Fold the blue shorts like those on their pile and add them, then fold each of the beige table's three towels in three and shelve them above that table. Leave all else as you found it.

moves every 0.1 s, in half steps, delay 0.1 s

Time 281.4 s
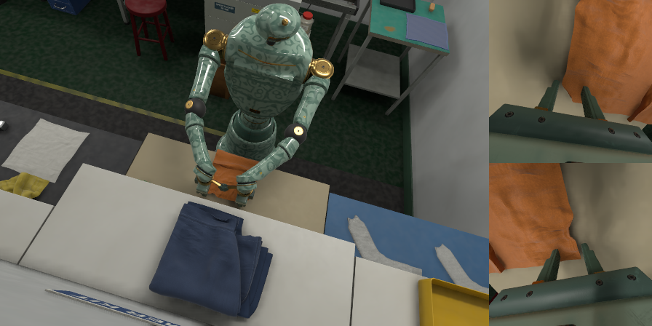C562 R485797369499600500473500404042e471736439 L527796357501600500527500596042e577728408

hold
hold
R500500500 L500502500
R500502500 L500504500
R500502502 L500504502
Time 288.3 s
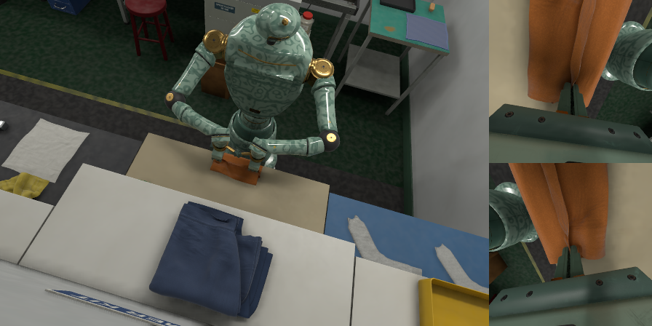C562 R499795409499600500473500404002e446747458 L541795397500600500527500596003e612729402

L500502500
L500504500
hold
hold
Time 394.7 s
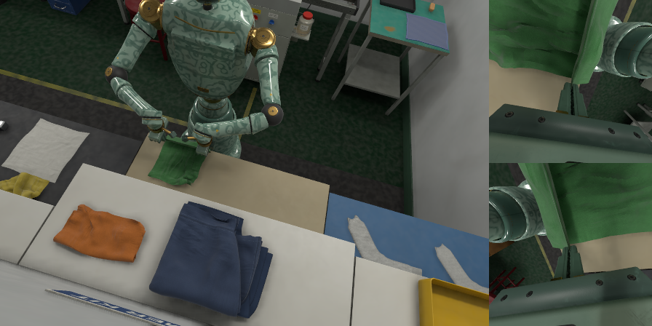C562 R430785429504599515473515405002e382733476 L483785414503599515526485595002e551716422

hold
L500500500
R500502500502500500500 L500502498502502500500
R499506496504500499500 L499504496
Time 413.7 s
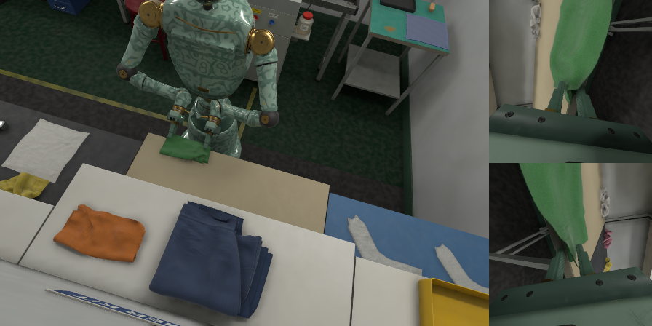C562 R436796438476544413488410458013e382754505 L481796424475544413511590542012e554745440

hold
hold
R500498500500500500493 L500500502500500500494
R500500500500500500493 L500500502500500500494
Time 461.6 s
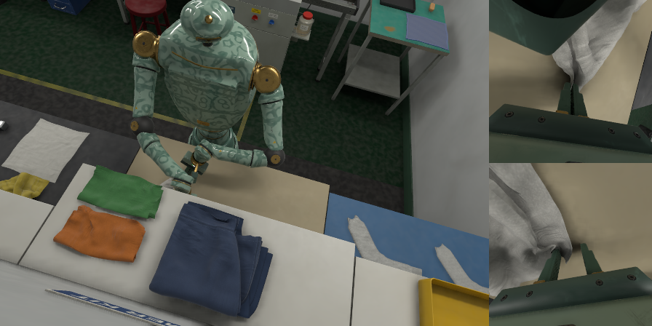C562 R461796340494596471598500480039e420736413 L460794387455589489415462538002e557745390

R500504500
R500504500
hold
hold
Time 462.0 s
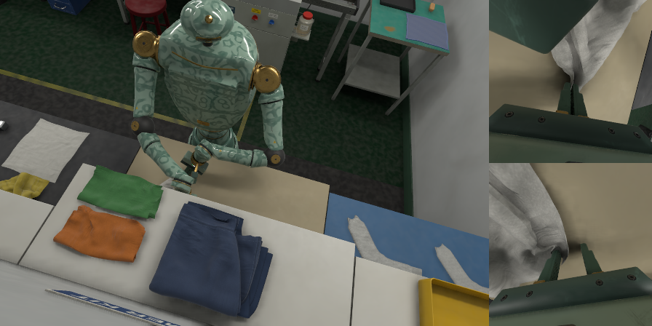C562 R461797340494596471598500480039e420736413 L460794387455589489415462538002e557745390

R498502500500500500493
R494502501
R494502501500500500492
R492502502
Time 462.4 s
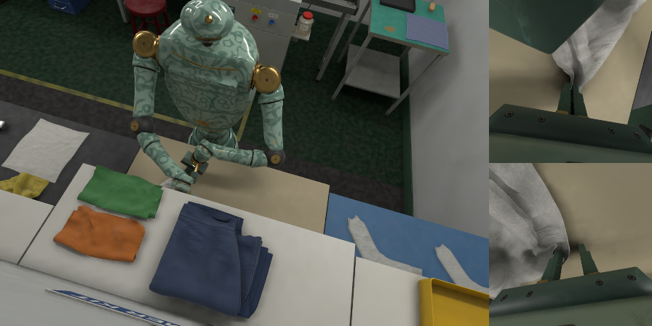C562 R460797340494596471598500480024e420736413 L460794387455589489415462538002e557745390

R494502501500500500492
R492502502
R494502501500500498492
R492502502
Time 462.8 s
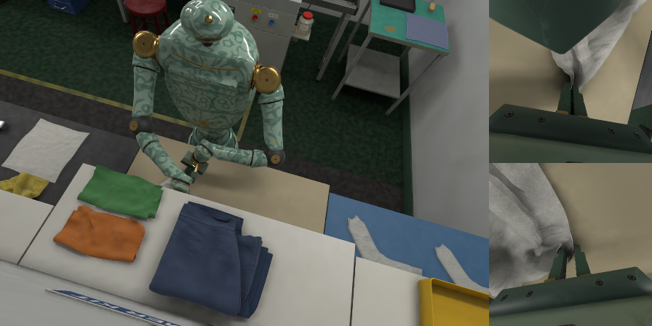C562 R459797340494596471598500480007e419736413 L460794387455589489415462538002e557745390

R492504502500500500495
R492502502
R492502502
R494504501
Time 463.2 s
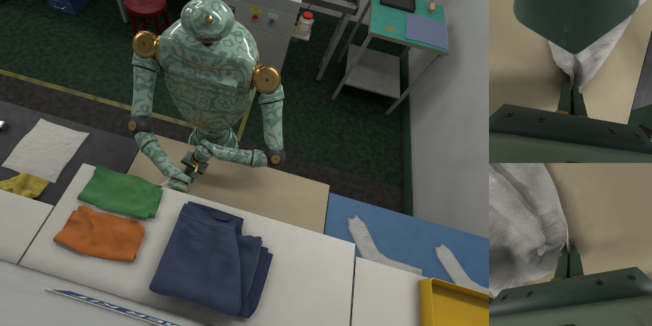C562 R458797340494596471598500480002e417737413 L460794387455589489415462538002e557745390

hold
hold
R494490510497504503500 L506492509500500494500
R493476520491508504500 L513484517503502489500
R493460529486512503500 L521474524502504485500
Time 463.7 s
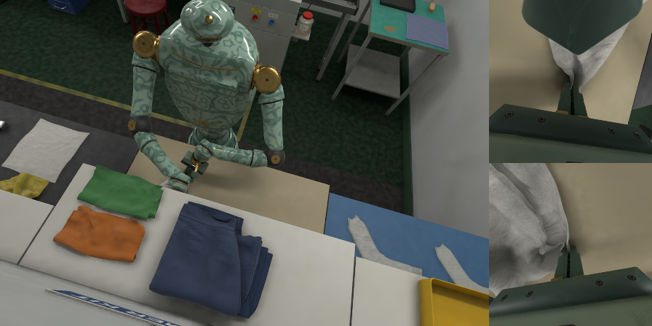C562 R457796341493595470598500479002e416737414 L461793387457590489415464538002e556745389

R492452533486516502500 L527466524501508481500
R488450534492524500500 L530460521499516480500
R482454534496530499500 L531458515497524480500
R479456532499532496500 L532460512496528483500
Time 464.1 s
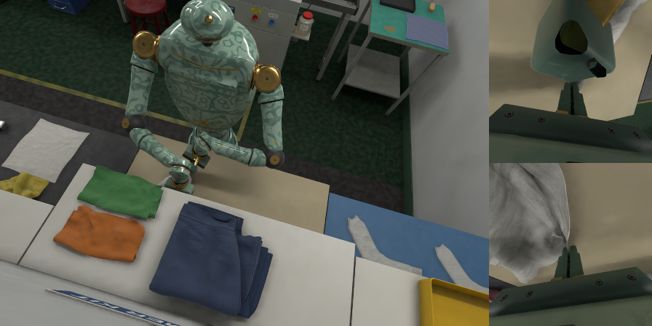C562 R455787348488592463595499468002e409740417 L466786392467594492414474543002e555740385

R477456531499532496500 L534458510496528483500
R478458528499532496500 L533456506494528483500
R478458528499532496500 L532456502494528483500
R478456526499532496500 L529454501494526483500
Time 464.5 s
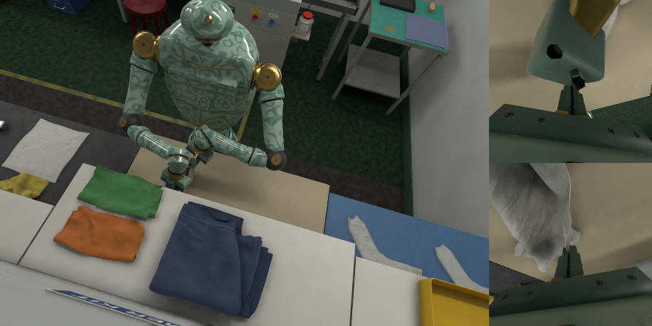C562 R451778354483592464585496447002e406741419 L472777394478597494422486561002e554731379

R478452526499532494500 L524450498494526483500
R482448525499530490500 L521446493492526484500
R481442523498528486500e461460485 L519444487490526484500
R481438523498528484500e440430476 L518440483489526482500
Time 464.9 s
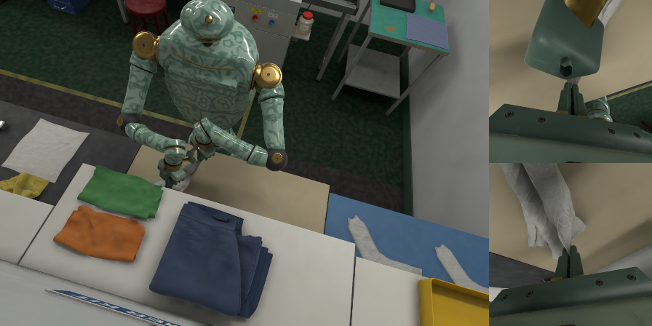C562 R446768360480592467570491429002e403740420 L478767394488599492434498575002e552720373

R482436525497528482500e433414474 L515436480487524483500
R482434525497528482500e439412479 L512434476488524485500
R483434523500528484500 L512436476488524485500
R487432520500528484500 L510434475488526485500
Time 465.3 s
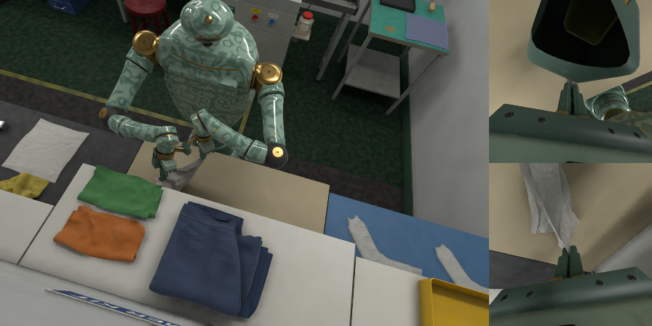C562 R442755365484593468553481417002e390725415 L481754390497599484450512586002e549705368

R488434519497528482500 L510436473488526485500e489436497
R490436517496528483500 L507438471488524485500e493446498
R491440515494526485500 L505440472486524487500
R493442512491526488500 L503444472486526493500
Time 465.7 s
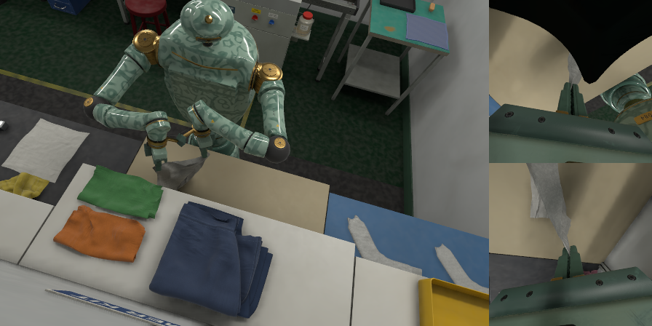C562 R439741369490594468532473409002e383711415 L483740384504597475469525592002e547691367

R495444512487524491500 L501444471485526498500
R497444511483524492500 L500446467483526498500
R494444510483524492500e487456505 L499446465481528499500
R494446510483524492500e491458504 L497446466482528501500
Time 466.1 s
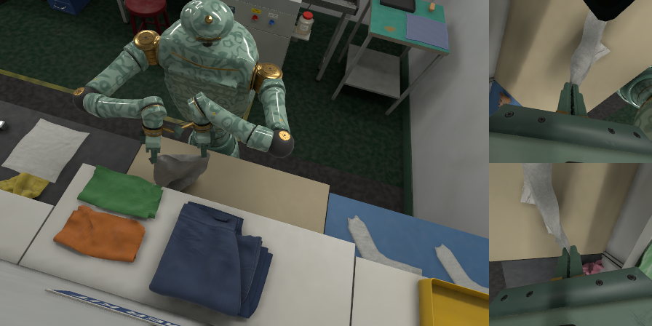C562 R438729371490592461513463408002e378700415 L484728377502593464488536592002e548683368

R496448509483524492500 L495448464484528500500
R498450509483524492500 L494450462483526498500e512510499
R498450507484522494500 L494450460483526498500e515506500
R497456505486520493500 L493456465485524500500e517498502
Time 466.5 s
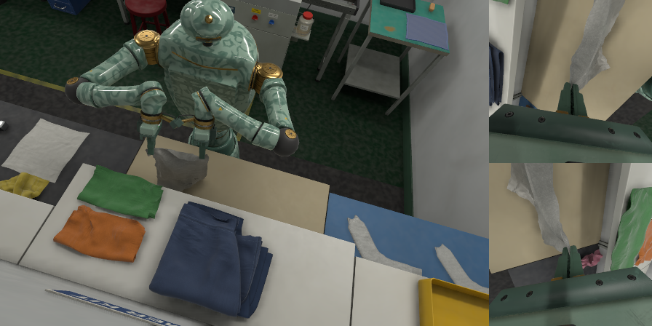C562 R437718373488587452494451413002e377690416 L483717369494588453507548588002e552682368

R499462504488518493500 L494462469486522502500e513502503
R499472504491514496500 L494472477490516501500e508508500
R499480502493510498500 L496480483492510500500
R500488500
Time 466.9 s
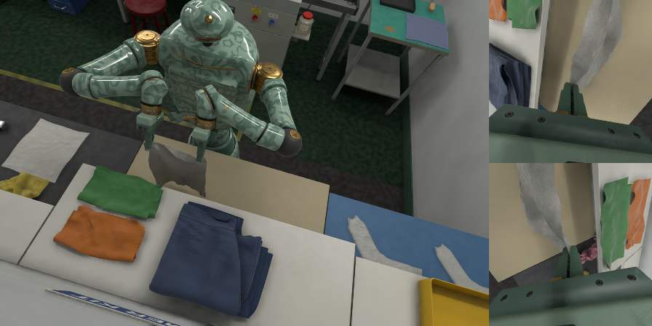C562 R437710374485583446480444420002e376682417 L482709362486583446520555581002e555683369

L500498498498502500500
hold
R500500502
hold
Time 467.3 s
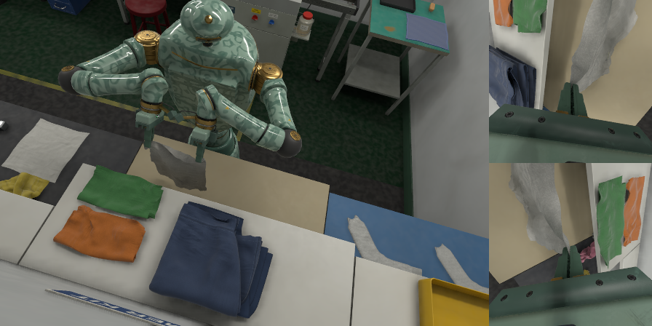C562 R437708374484582445478443421002e377680417 L481708361485582445522557579002e555684369

hold
hold
R499498502 L502498501
R497498503 L504498501
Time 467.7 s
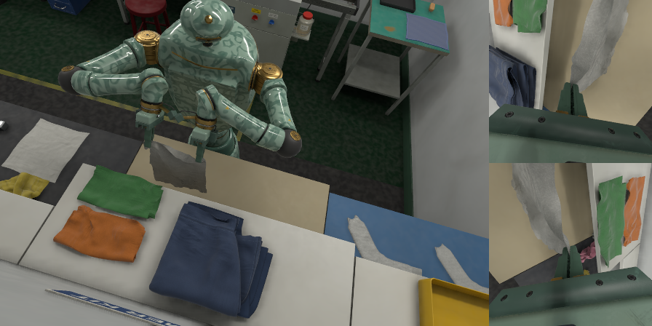C562 R437708374484582445478443421002e377680417 L481708361485582445522557579002e555684369

R495498503 L506498500
R495500503 L506500500
R495500503 L506500500
R494498501 L506498500
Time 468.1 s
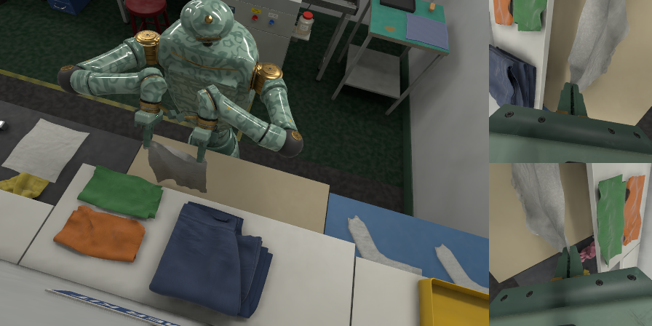C562 R436708374484582445478443421002e376680418 L482707361485582445522557579002e556684369

R497498503 L506498500
R497498503 L506498499
R500498500 L500500502
L498500500
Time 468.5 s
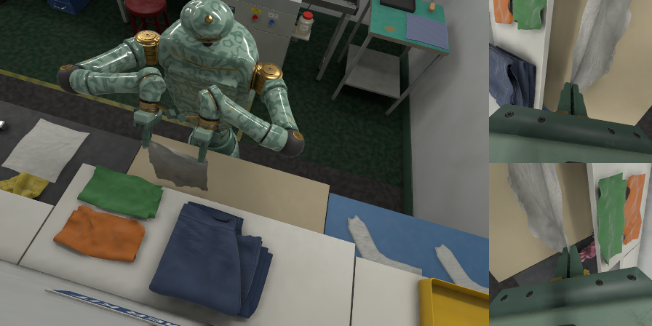C562 R435708374484582445478443421002e375680419 L483707361485582445522557579002e557684369

hold
hold
R500500502
hold
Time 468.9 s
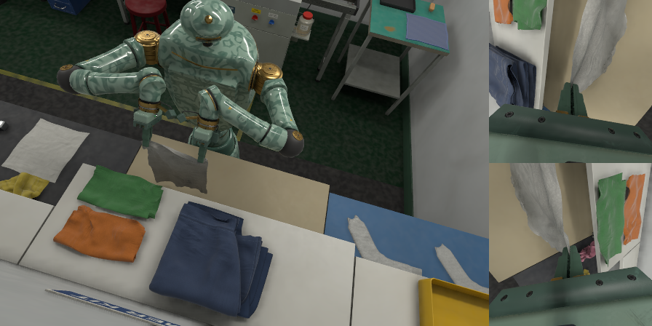C562 R435708374484582445478443421002e375680419 L483707361485582445522557579002e557684369

hold
hold
hold
hold
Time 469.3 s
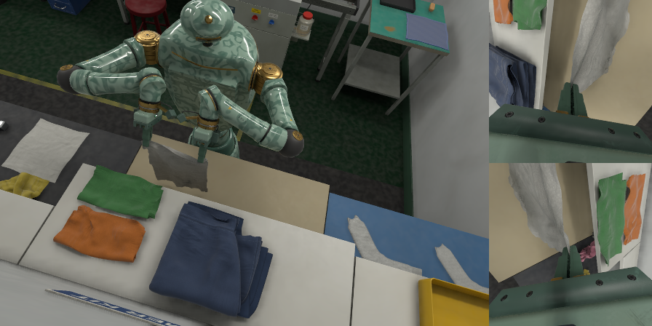C562 R435708374484582445478443421002e375680419 L483707361485582445522557579002e557684369

hold
hold
hold
hold
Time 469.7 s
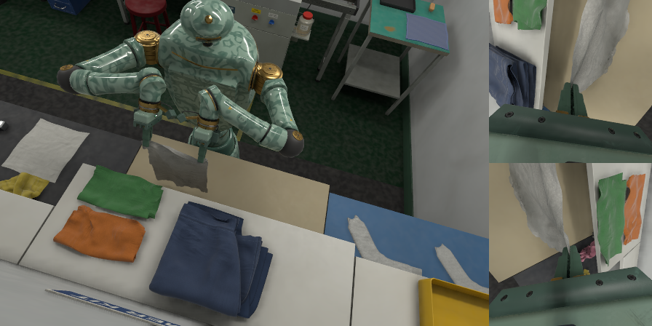C562 R435708374484582445478443421002e375680419 L483707361485582445522557579002e557684369

hold
hold
hold
hold
R500498500
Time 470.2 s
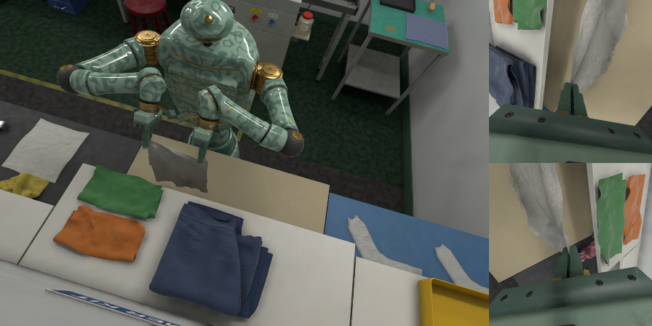C562 R435708374484582445478443421002e375680419 L483707361485582445522557579002e557684369

R500498498 L500500498 B498500500
R499498494 L499500494 B497500500
R499498494 L498498492 B496500500
R498498492 L498498490 B495500500
